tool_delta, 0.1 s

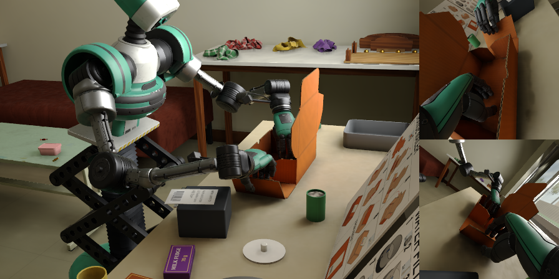R 85 518 1102, 20 89 40, 40 -45 80, 26, tips 15 26 124, 21 67 125, 4 67 125, -12 67 122, -28 69 109. L 192 554 1340, -1 100 -1, -16 1 99, 22, tips 15 -28 125, 21 -65 126, 4 -65 125, -13 -66 121, -28 -68 109. Base. Camera 1311, -2 34 94, 100 6 0

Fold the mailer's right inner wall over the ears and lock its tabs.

R499499501500500500492t500504500i500495500m500496500r500495500l500495500 L500501512500500500501t500499500i500499500m500500500l500500500
